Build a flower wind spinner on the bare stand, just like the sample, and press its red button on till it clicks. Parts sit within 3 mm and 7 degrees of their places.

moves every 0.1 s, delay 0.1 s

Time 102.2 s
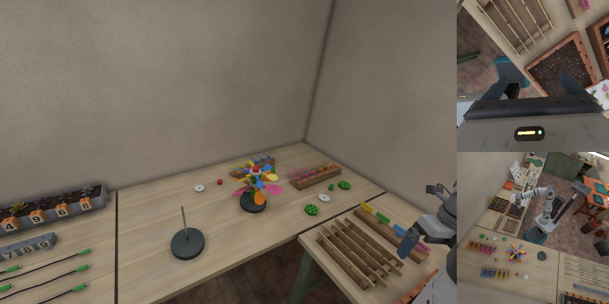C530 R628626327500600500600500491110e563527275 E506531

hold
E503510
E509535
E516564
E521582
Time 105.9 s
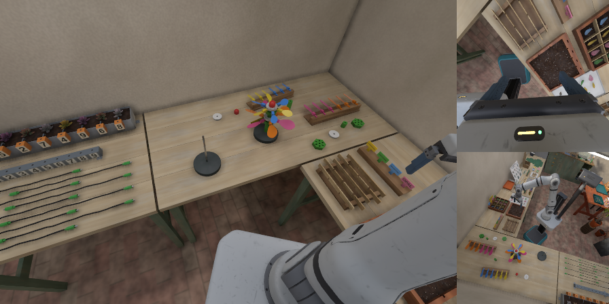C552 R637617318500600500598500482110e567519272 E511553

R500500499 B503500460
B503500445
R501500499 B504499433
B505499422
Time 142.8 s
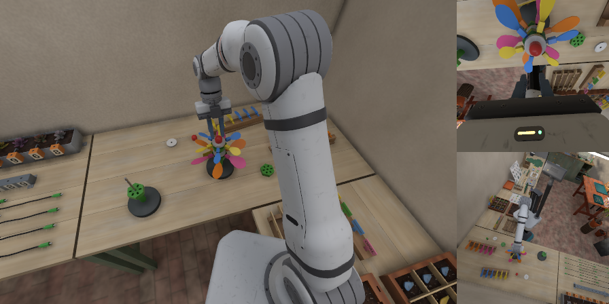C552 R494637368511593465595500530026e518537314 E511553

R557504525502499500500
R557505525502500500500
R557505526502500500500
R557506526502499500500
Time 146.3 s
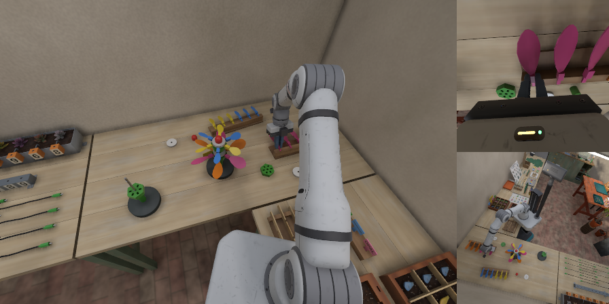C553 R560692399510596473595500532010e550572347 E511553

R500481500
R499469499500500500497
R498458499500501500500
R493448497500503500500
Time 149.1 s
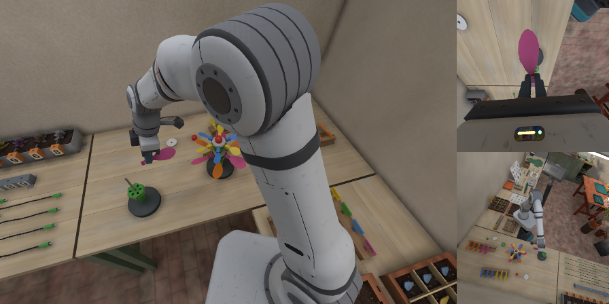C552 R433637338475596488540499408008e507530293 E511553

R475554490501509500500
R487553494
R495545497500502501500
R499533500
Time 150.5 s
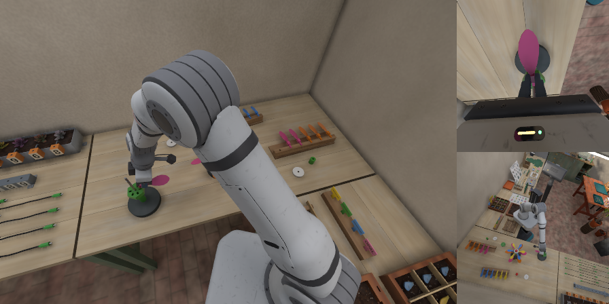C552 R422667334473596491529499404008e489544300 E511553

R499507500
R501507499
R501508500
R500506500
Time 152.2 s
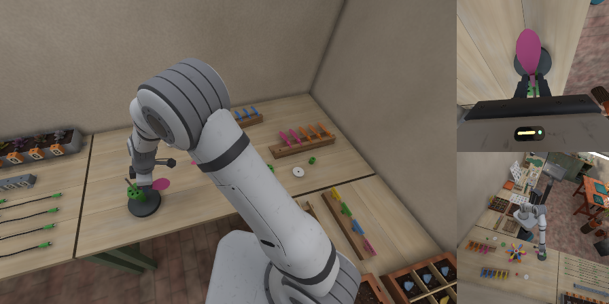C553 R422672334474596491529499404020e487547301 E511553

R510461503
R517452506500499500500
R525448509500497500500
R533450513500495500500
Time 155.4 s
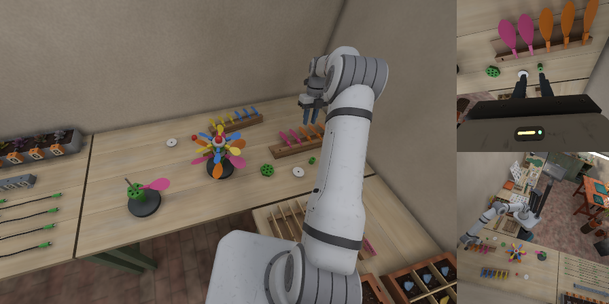C552 R590660407507595471598500522026e566567342 E511553

R520543509501494499500
R509536505501497499500
R502526502
R500514501
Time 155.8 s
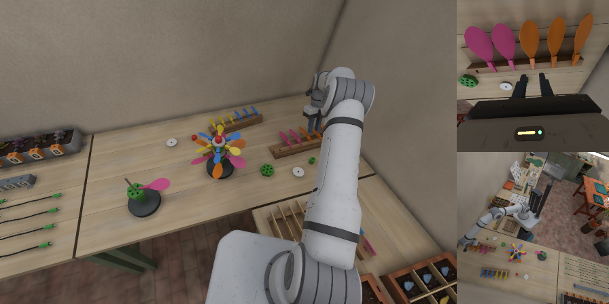C553 R600678412509595472595500531026e571582348 E511553

R499506500
hold
hold
hold
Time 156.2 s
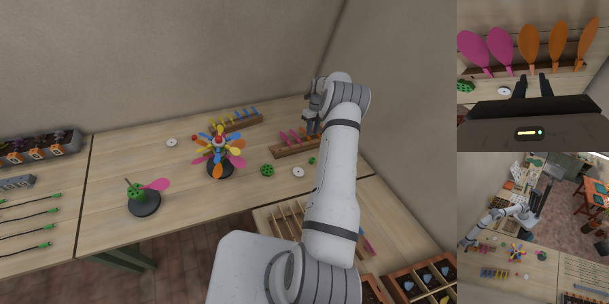C553 R600682412510596472595500532026e571584349 E511553

hold
R500510500
R500521499
R500524499
R499520500
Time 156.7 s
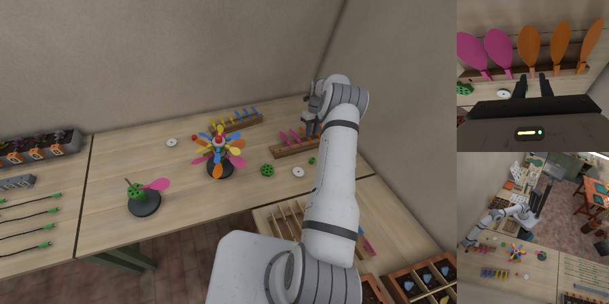C552 R600686412510596472595499532026e572587349 E511553

R499511500
hold
hold
hold
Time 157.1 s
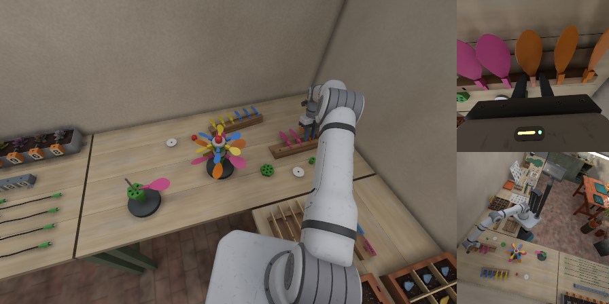C553 R600692412510596472595500532026e572591350 E511553

hold
R500500500500500500482
hold
hold
hold
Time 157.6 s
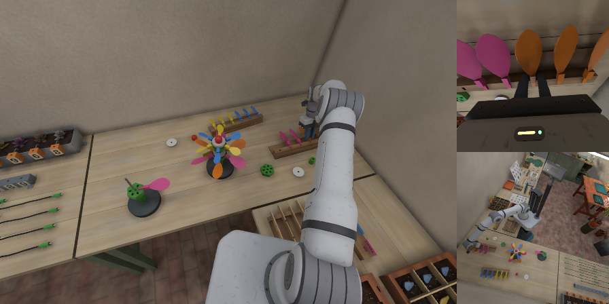C552 R600692412510596472595499532014e572591350 E511553

hold
hold
R500498500500500500497
R500491500
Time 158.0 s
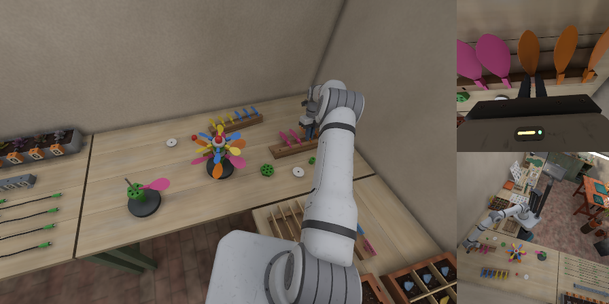C553 R600692412510596472595500532009e572591350 E511553

R500482501
R496471504
R490462506500499500500
R480454505500496500500
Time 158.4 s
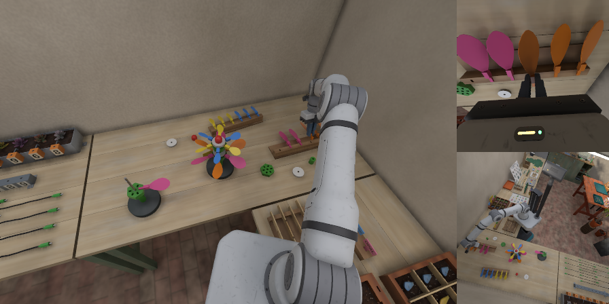C553 R599682413510596473595499532008e571587349 E511553

R469451499500493500500
R458455492500491500500
R452463486500490500500
R448472482499489500500
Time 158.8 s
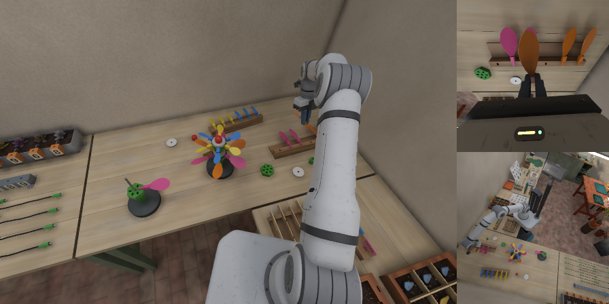C552 R584663412513596474591499542008e563571345 E511553

R446478479499488500500
R445482476500488501500
R444484474500488501500
R444486474500487500500
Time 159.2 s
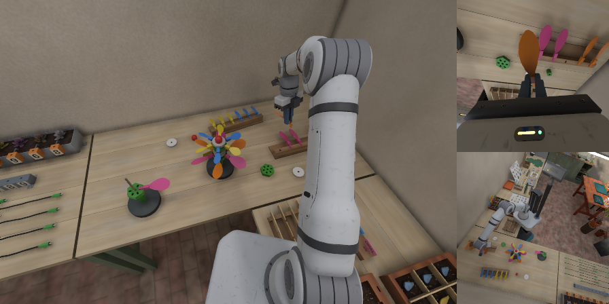C553 R561654402517596477582499557008e549554336 E511553

R444487475500487500500
R445487475499488501500
R445487475499488501500
R444487475500487500500
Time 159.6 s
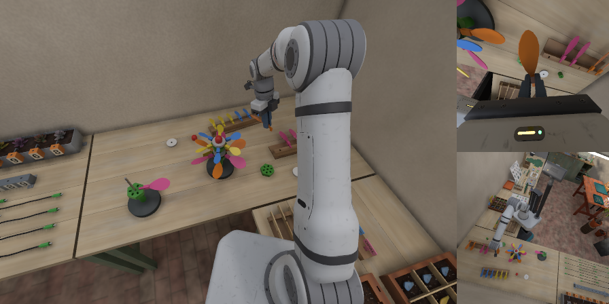C552 R537648391521596480569499572008e537543326 E511553

R444486474500487500500
R445486474500488501500
R445487475500488501500
R444487475499487500500
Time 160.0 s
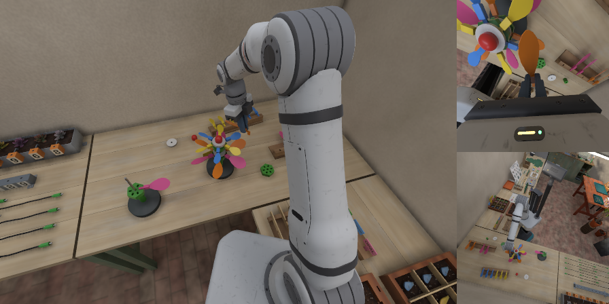C552 R513643379525596485554499584008e525537316 E511553

R444487475499487500500
R444487475500488501500
R445487475500488501500
R444487474500487501500
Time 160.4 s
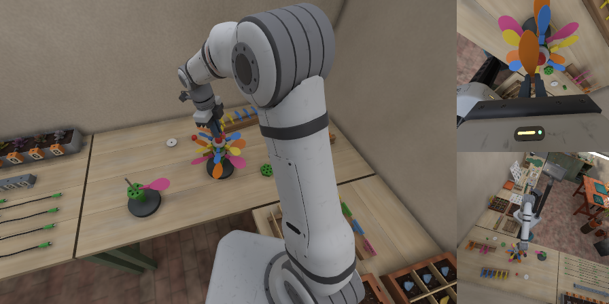C552 R488637368527596490537499593008e515534307 E511553

R444487475500487501500
R444487475499488500500
R444487475499488500500
R444487475500487501500
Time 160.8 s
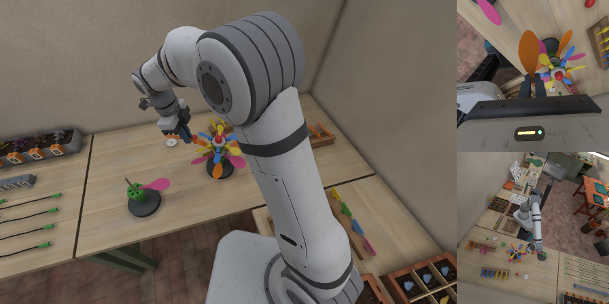C552 R464631357529596495519500598008e506534300 E511553

R444487475500487501500
R444487474500487500500
R443489475500487500500
R443492475500487501500
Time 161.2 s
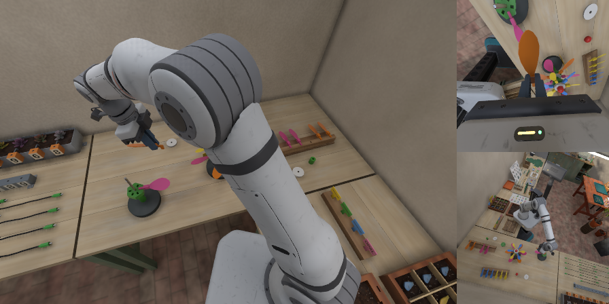C552 R440625345529596501499499600008e495537294 E511553

R444497475499488501500
R446509475499488500500
R449522477500488500500
R458537481500490501500
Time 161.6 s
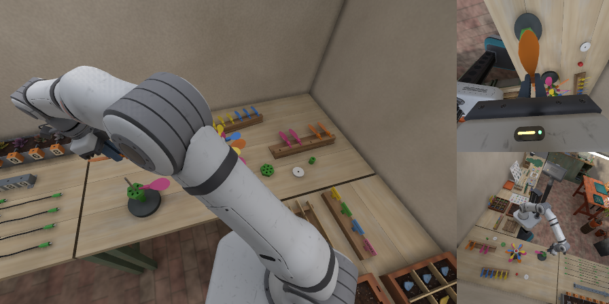C552 R416627334528596506480500598008e481546291 E511553

R469549486500493501500
R481557492500496501500
R490559496500498501500
R497553498
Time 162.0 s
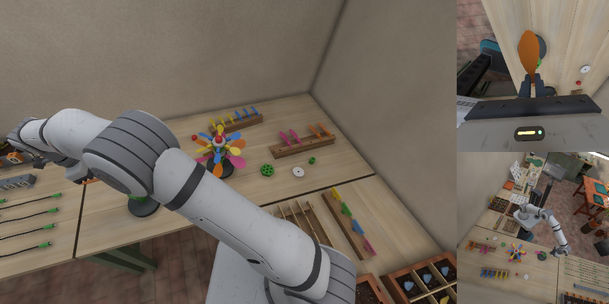C552 R404648329527596509471500596008e469559289 E511553

R500544499
R501532500
R501521500
R501509500
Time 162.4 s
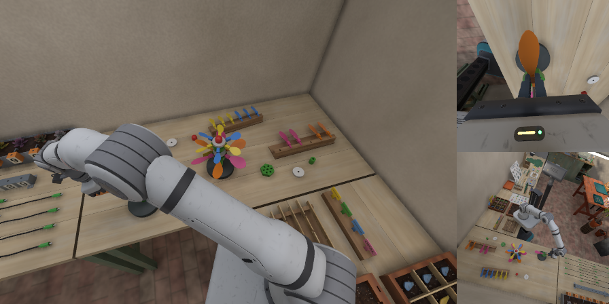C552 R403666328527596509471500596008e464567291 E511553

R500502500
hold
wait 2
R502501501500500502500
R504502501499501503500
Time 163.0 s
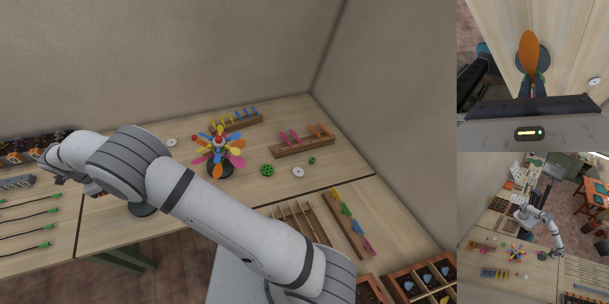C552 R403667328526596509471500596008e463568291 E511553

R504504500499501502500
R501506500
R500508500
R500508500
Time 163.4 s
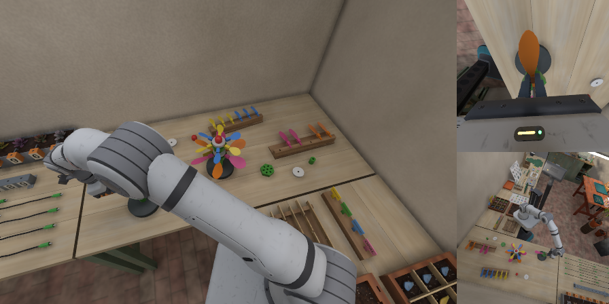C552 R404669329524597507472500596008e464567292 E511553

R500506500
R500504500
hold
hold
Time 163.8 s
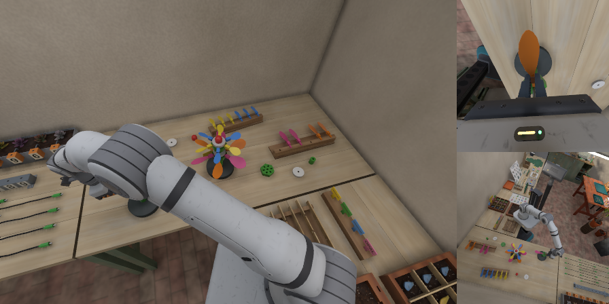C552 R404672329524597508472500596008e464568292 E511553

hold
R501500500500500500512
hold
hold
hold
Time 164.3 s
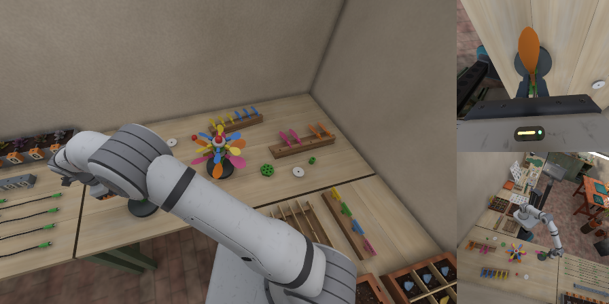C552 R404672329524597508472499596019e464568292 E511553

hold
hold
R500494500
R499485500
